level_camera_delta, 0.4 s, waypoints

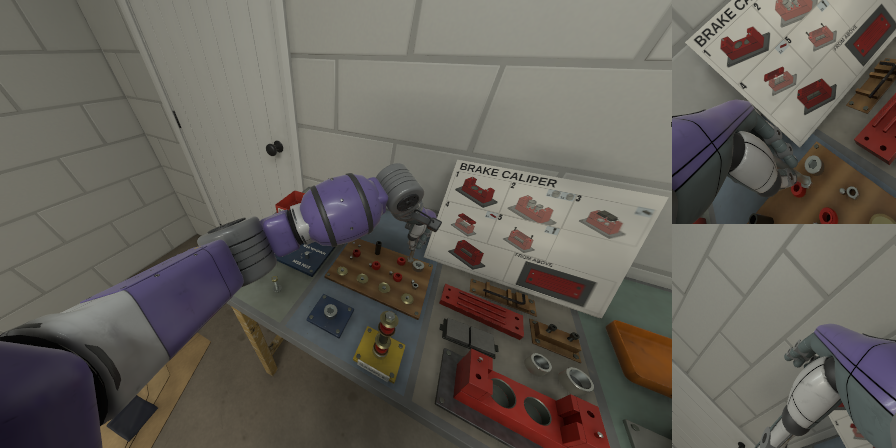R 345 55 216, -75 9 65, 63 -21 75, 96, tips 15 -12 123, 21 106 124, 4 106 125, -13 107 122. L 201 398 412, 0 100 0, -75 0 -66, 0, tips 15 -38 124, 24 -53 125, 6 -54 125, -10 -43 55. Base. Camera 523, 0 63 78, 100 0 0

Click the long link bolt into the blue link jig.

R499499500 L407497456499500500499t500489496i499505498m500506497r500500500 B500500500
